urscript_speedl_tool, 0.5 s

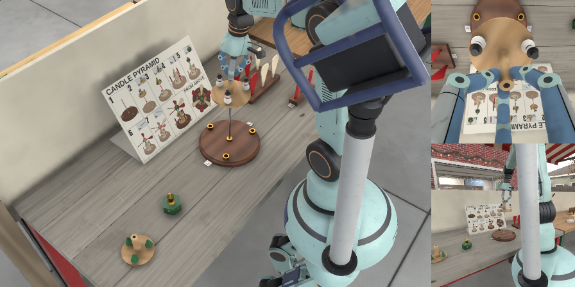R 44 819 1042, -9 100 -1, -93 -9 -36, 13, tips 0 -12 145, 14 9 147, -13 8 146. Base. Camera 1149, -1 74 67, 100 1 0

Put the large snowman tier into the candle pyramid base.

speedl(in_tool([0.002, -0.002, 0.030, 0.00, 0.00, 0.00]), a=5)
rq_move(255)
set_thumb([0.000, 0.000, 0.000])
set_index([0.000, 0.000, 0.000])
set_middle([0.002, -0.002, -0.002])
set_base([0.000, 0.000, 0.000])
